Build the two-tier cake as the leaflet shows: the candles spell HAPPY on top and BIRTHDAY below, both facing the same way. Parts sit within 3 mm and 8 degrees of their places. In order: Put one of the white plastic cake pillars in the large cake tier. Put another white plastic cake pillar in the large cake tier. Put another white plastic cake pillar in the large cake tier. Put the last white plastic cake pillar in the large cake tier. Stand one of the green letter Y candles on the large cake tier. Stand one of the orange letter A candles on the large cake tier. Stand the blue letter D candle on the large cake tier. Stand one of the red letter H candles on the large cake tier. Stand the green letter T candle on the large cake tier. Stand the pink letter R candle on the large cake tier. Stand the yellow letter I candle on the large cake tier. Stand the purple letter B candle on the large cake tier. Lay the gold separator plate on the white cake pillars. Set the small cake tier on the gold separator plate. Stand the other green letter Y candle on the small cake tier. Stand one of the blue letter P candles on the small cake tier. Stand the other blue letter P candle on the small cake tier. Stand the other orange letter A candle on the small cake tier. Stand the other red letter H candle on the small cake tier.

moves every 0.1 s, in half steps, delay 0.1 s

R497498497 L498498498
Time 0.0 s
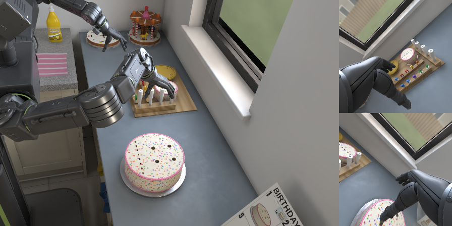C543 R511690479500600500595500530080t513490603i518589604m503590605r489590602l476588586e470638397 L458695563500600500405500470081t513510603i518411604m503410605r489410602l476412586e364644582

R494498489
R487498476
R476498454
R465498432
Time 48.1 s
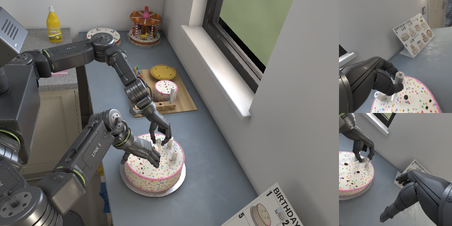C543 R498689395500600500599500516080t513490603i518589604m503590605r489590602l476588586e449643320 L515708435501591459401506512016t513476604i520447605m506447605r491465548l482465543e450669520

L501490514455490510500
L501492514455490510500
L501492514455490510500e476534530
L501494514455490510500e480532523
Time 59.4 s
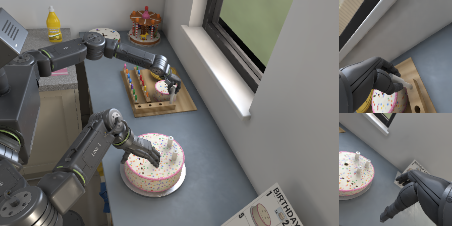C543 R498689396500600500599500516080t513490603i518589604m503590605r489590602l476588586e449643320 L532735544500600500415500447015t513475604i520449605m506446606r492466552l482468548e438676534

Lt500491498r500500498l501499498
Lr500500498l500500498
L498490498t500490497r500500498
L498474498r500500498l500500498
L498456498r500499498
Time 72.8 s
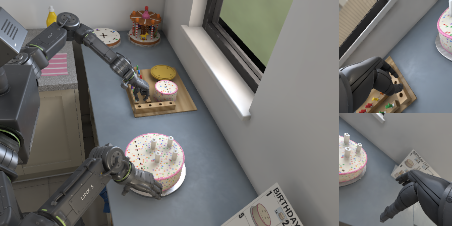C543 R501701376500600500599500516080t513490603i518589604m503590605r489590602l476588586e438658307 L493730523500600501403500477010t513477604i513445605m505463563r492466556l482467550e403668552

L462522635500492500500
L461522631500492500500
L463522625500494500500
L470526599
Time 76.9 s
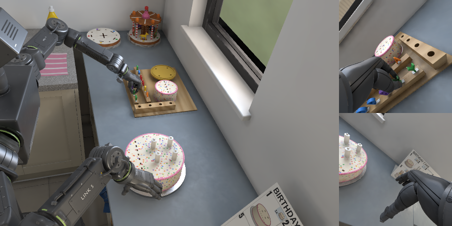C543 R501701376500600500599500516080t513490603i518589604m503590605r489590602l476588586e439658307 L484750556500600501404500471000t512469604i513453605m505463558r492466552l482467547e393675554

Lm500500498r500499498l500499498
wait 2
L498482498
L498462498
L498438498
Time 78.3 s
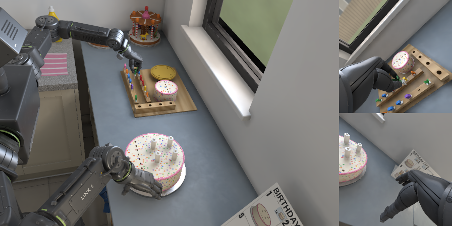C543 R501701376500600500599500516080t513490603i518589604m503590605r489590602l476588586e439658307 L484713556500600501404500470000t512469604i513453606m506463556r492466550l482466545e386672554

L509402420
L514442393500500500500e536468496
L516478374500502498500e542470495
L516504366e548472494
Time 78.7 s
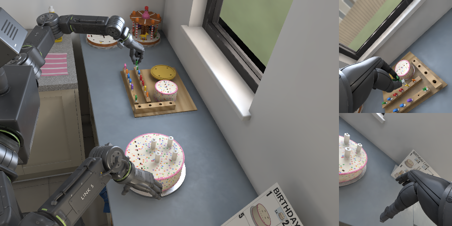C543 R501701376500600500599500516080t513490603i518589604m503590605r489590602l476588586e439658307 L486698543500600501404501471000t512469604i513453606m506463556r492466550l482466545e392667553

L516518364e559472489
L517524361
L517524361500502498500
L517526361
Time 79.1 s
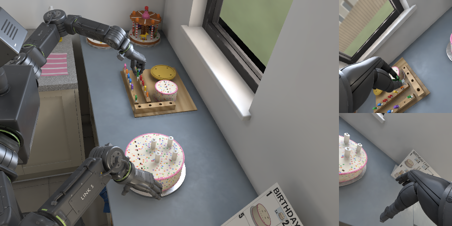C543 R501701376500600500599500516080t513490603i518589604m503590605r489590602l476588586e439658307 L489701520501600501404501471000t512469604i513453606m506463556r492466550l482466545e402662551

L517524361e593466468
L517526361e604452451
L515526362e605440438
L515526362500502498500e606436424
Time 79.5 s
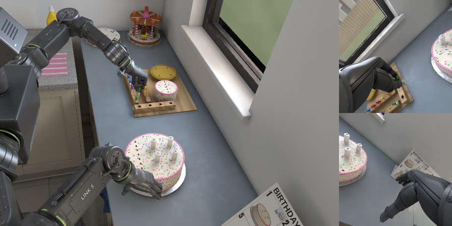C543 R501701376500600500599500515080t513490603i518589604m503590605r489590602l476588586e439658307 L492705498501600501404502472000t512469604i513453606m506463556r492466550l482466545e418655544

L515524362e605432410
L516524364e603442398
L516524364e598444385
L516524364500502498500e593460380
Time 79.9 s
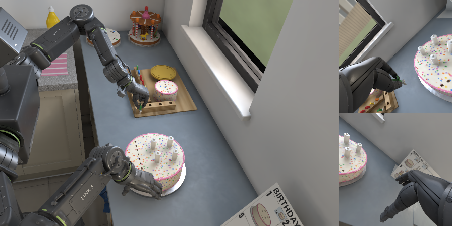C543 R501701376500600500599500515080t513490603i518589604m503590605r489590602l476588586e439658307 L495709475502600502404502473000t512469604i513453606m506463556r492466550l482466545e435645529

L516524364e585466371
L518526363e575476365
L518526363e567490365
L516524364500502498500e562508368
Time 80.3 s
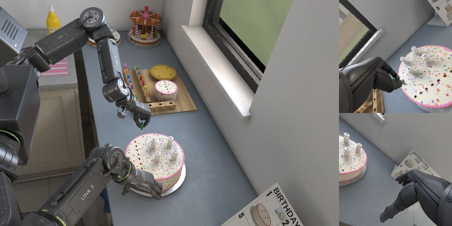C543 R501701376500600500599500515080t513490603i518589604m503590605r489590602l476588586e439658307 L499714452502600502404503473000t512469604i513453606m506463556r492466550l482466545e449640507

L516524364e555522374
L515532370e548534379
R497498503 L514540383e537540388
L509548416e529546416
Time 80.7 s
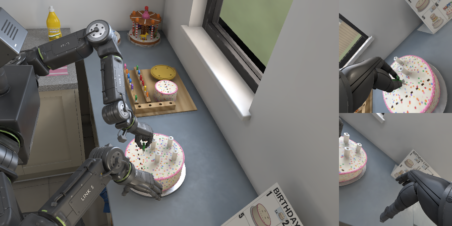C543 R501701376500600500599500515080t513490603i518589604m503590605r489590602l476588586e439658307 L502719430503600502404503474000t512469604i513453606m506463556r492466550l482466545e457644486

L504552450e522550452
L500542480e516544480
L499526494e511530494
L498512500500500498500
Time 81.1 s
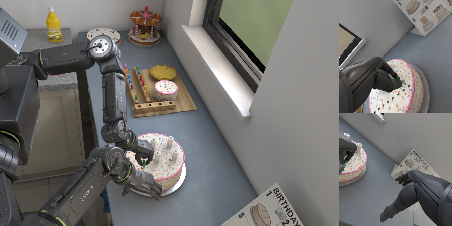C543 R501701376500600500599500516080t513490603i518589604m503590605r489590602l476588586e439658307 L503726421503600502404503474000t512469604i513453606m506463556r492466550l482466545e460651480

hold
hold
L498498502
hold
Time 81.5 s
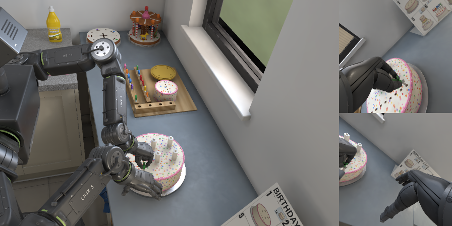C543 R501701376500600500599500516080t513490603i518589604m503590605r489590602l476588586e439658307 L503728421504600502404504474000t512469604i513453606m506463556r492466550l482466545e460651480

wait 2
L497498503
L497498505
hold
L497498505
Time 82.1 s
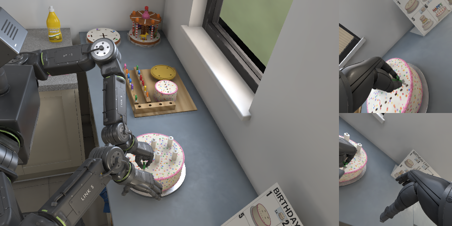C543 R501701376500600500599500516080t513490603i518589604m503590605r489590602l476588586e439658307 L503727421504600502404504474000t512469604i513453606m506463556r492466550l482466545e460651480

hold
hold
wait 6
L497500503498498500500
L497502503498494500500
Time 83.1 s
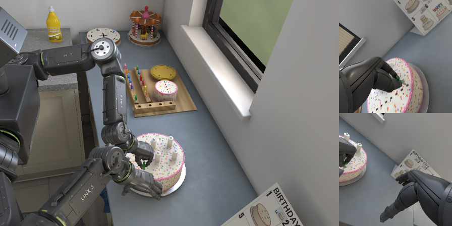C543 R501701376500600500599500516080t513490603i518589604m503590605r489590602l476588586e439658307 L503727421504600502404504474000t512469604i513453606m506463556r492466550l482466545e460651481

L497506503498492500500
L497508503498492500500
L497512503
L497514503
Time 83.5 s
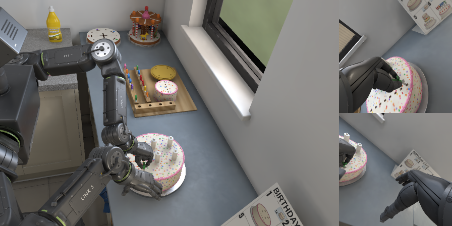C543 R501701376500600500599500516080t513490603i518589604m503590605r489590602l476588586e439658307 L503729421503600501405503470000t512469604i513453606m506463556r492466550l482466545e460652480

hold
hold
hold
L498500500
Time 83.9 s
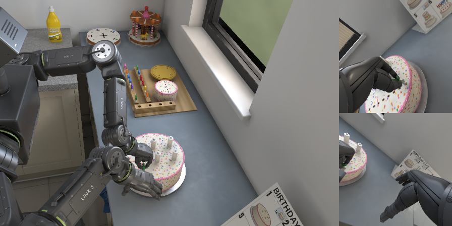C543 R501701376500600500599500516080t513490603i518589604m503590605r489590602l476588586e439658307 L503730422503600501405503469000t512469604i513453606m506463556r492466550l482466545e460653480

hold
Lt502493498
L496502501
L496508501e504516499
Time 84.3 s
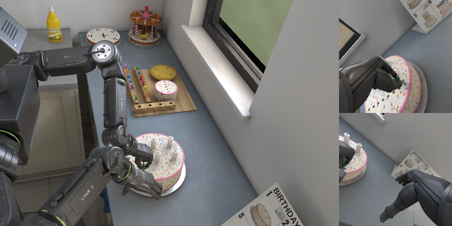C543 R501701376500600500599500516080t513490603i518589604m503590605r489590602l476588586e439658307 L503730421503600501405503469000t513469604i513453606m506463556r492466550l482466545e461653480

L496516501e505522503
L498520500
L498520502t501497499i501503499
L498514502t499500500i500501500
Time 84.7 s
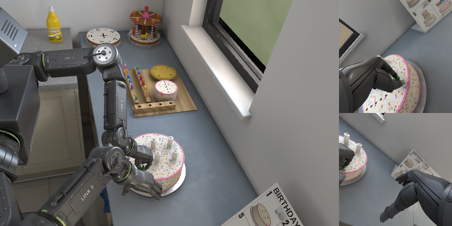C543 R501701376500600500599500516080t513490603i518589604m503590605r489590602l476588586e439658307 L503734421503600501405503469000t513469604i514453606m506463556r492466550l482466545e461657480

Lt500501500i500499500
L496504501t500502500i499498500
Lt500502500i499498500
Lt500503500i499497500
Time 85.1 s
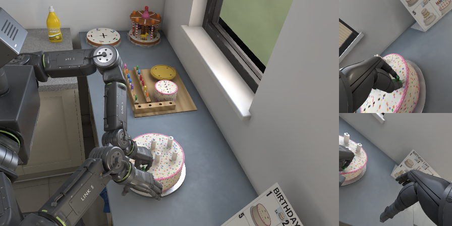C543 R501701376500600500599500516080t513490603i518589604m503590605r489590602l476588586e439658307 L503735421503600501405503469002t513472605i513451606m506463556r492466550l482466545e461657480

Lt500506500i499493500m500500502r500500502l500500501
Lt500505500m500499503r500501504l500502502
Lm500499503l500502503
Lm500499503r500500503
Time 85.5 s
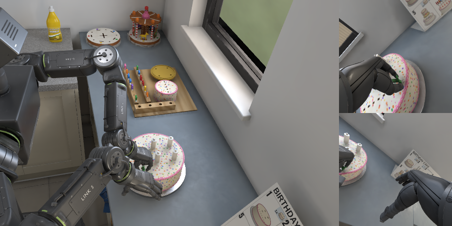C543 R501701376500600500599500516080t513490603i518589604m503590605r489590602l476588586e439658307 L503735421503600501405503469011t513477605i512445606m506462558r492467553l482467547e462657480

Lr500500502
Ll500500501
L498494502m500500501l500500501
L497480507
L495464515l500500501e490464512
